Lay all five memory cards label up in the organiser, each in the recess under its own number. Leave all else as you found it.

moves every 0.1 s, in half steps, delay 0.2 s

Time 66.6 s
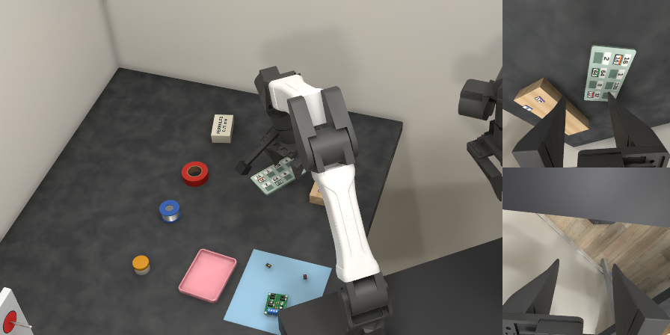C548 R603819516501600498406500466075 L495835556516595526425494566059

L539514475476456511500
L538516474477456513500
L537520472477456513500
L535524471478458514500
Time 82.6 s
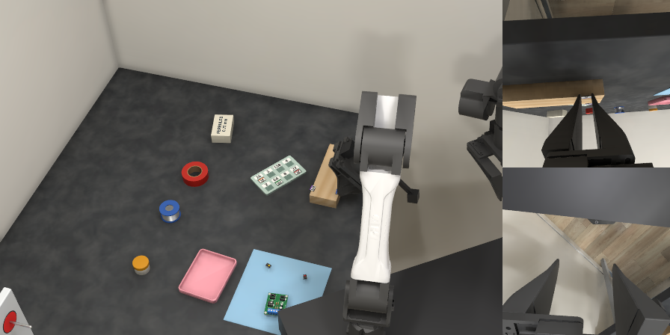C548 R603819516501600498406500466075 L524840544434571524472507404014

hold
L502470513509500496500
L504448525515502494500
L504436535518504491500
L503432543518508487500
L497458542507516482500
L489488541493522480500
L481502547484532479500
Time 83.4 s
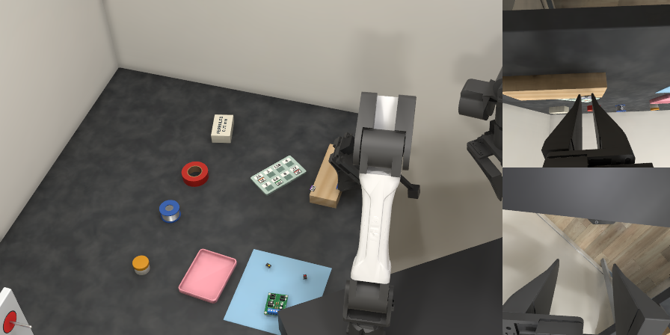C548 R603819516501600498406500466075 L523835546436571528471512405014

L474502552480540477500
L468502557480548477500
L462508556481554479500
L454510552483558481500
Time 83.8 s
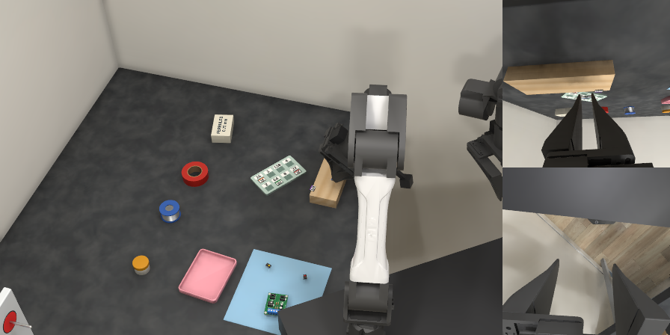C548 R603819516501600498406500466075 L519833551444577530464510407014

L449510549485562484500
L443512551489564486500
L437514550490566487500
L435520547493566490500
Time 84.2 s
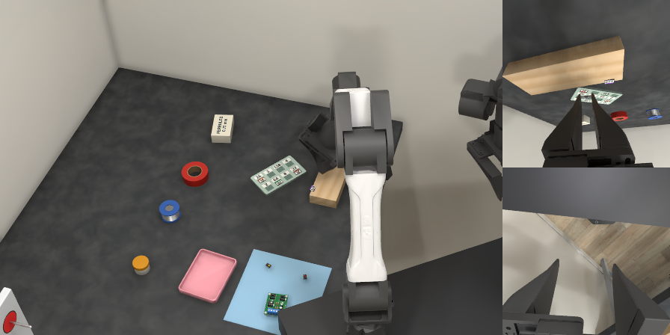C548 R603819516501600498406500466075 L511834557457584534447506416014

L434530542494564492500
L440538533494558492500
L448544524494550495500
L461542517495538496500
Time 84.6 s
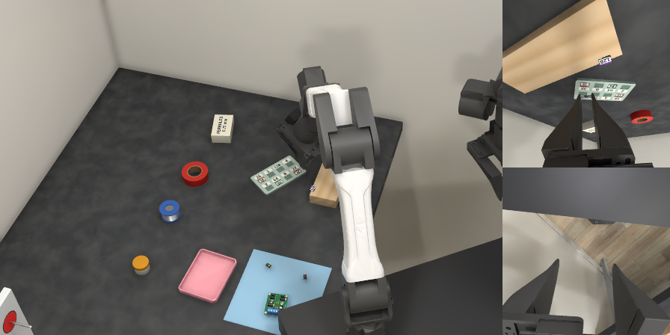C548 R603819516501600498406500466075 L500835561469587539429506430014

L472536513496528498500
L481526512499518498500
L490516513
L494508512500506500500
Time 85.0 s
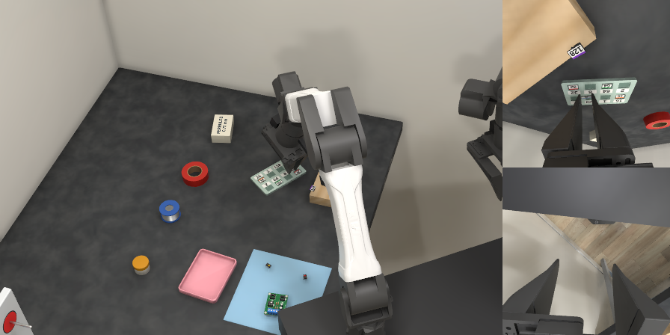C548 R603819516501600498406500466075 L494841562477589539419505442014

L496504508500502500500
hold
L496506505
hold
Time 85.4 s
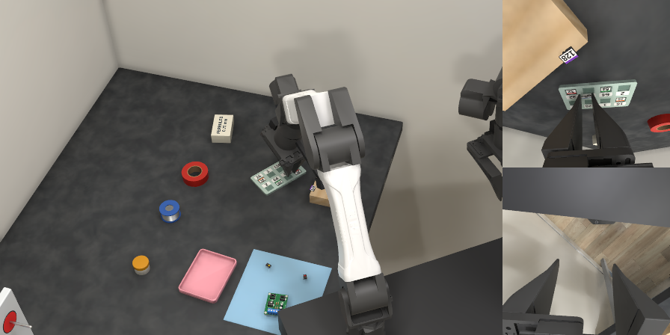C548 R603819516501600498406500466075 L494841562478589539418505444014

hold
L488502507502498506500
L480498510503496510500
L485498506502496509500
L491502502501498504500
L496502501
L498502501500500500500
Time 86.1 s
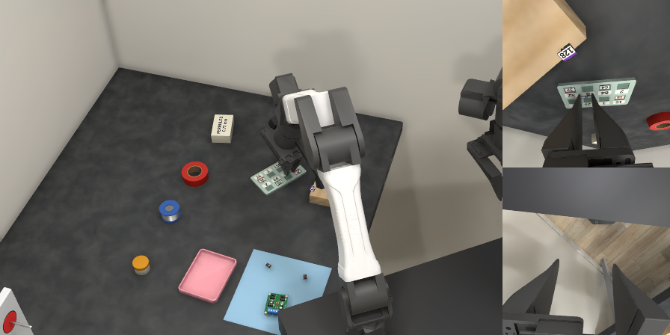C548 R603819516501600498406500466075 L493841562476589539418503443014

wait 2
L495502506502504503500
L493500510504506505500
L495502506502506503500
L497502502501502502500
hold
L499504498
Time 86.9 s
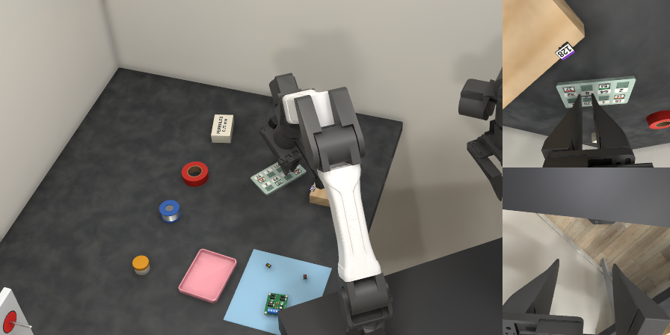C548 R603819516501600498406500466075 L493841562476589540417503444014

hold
hold
L501506494497500500500
L502508489494500499500
L501506494496500498500
L499506498497500500500
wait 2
L501518494496500498500
L501528492493500498500
L503534490
L503536488490500497500
L503536488
L502532489
L503528490
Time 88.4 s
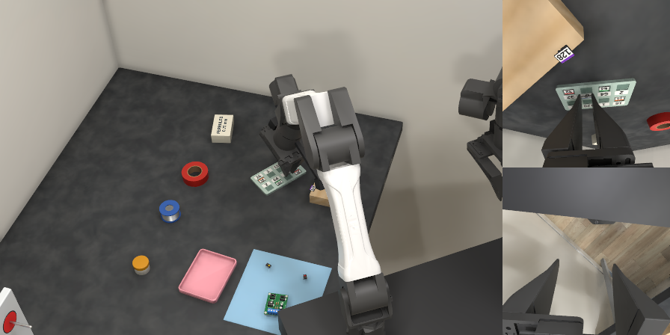C548 R603819516501600498406500466075 L493843562476589538417502444014

L501526492493500498500
L503528490
L503526490
L500512497497500500500
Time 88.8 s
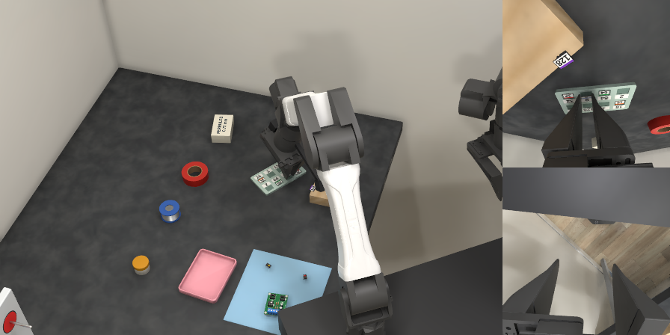C548 R603819516501600498406500466075 L494844561477590538417502444014

L500494503500500500500
L498492504501500502500
L498492504
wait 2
L496476508506500501500
L495460514510500503500
L495456514
hold
L499460508508496501500
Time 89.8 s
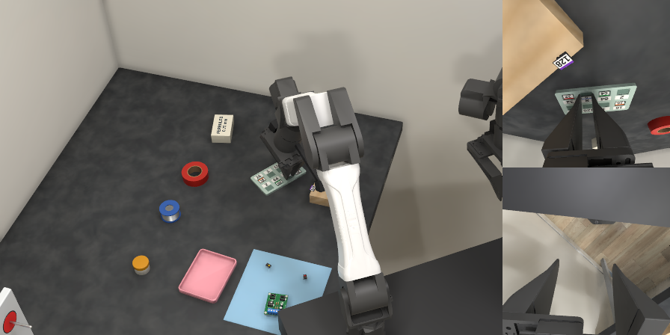C548 R603819516501600498406500466075 L494843562477589538417502444014

L501468502504494499500
L500482500
L499496498500498500500
hold
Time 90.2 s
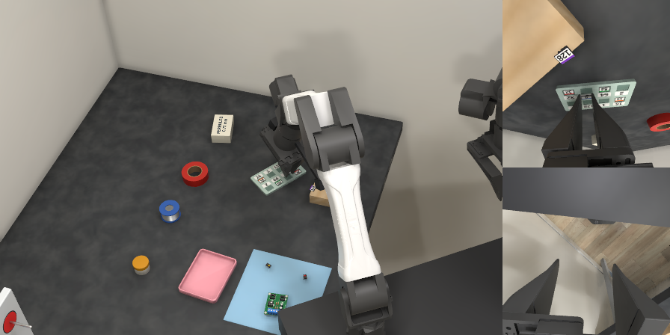C548 R603819516501600498406500466075 L494842562476589539418503443014

L498496501
L498496501
hold
L499496498
L500502493497500500500
L503506488493500498500
L501506492494500499500
L500506497497500500500
L500504500
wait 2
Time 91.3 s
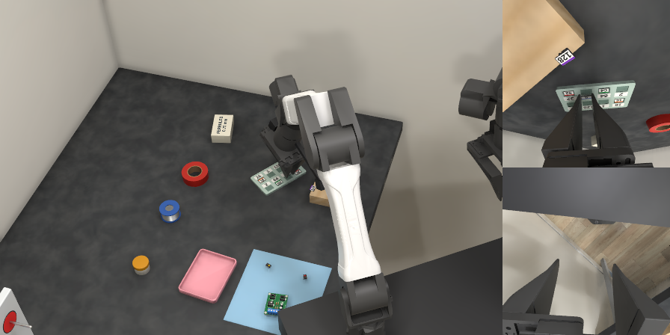C548 R603819516501600498406500466075 L494842562476589538418503443014

L498502507503500500500
L496500511504500502500
L498502507503500500500
L500502503500500500500
L498502501
hold
hold
L498502507503500500500
L497500510504500502500
L498502507503500500500
L500502503500500500500
L498504501
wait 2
L500514497497500500500
L501524492494500499500
L501528492493500498500
L503530490
L503532490
L503530490492500499500
L503528490
hold
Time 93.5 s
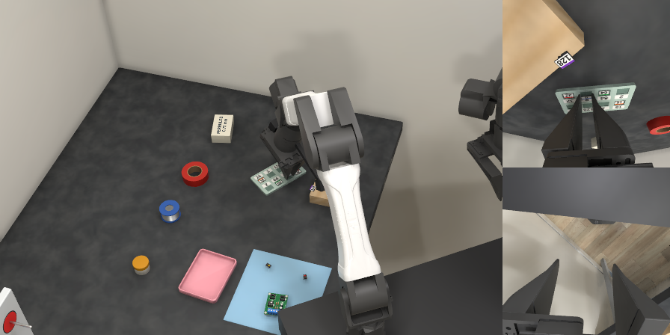C548 R603819516501600498406500466075 L494844561477590537418502443014

L500510497497500500500
L497494502500500500500
L498492504503500500500
L498492504
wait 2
L498494504501500502503
hold
L498490504503500500500
L498484507
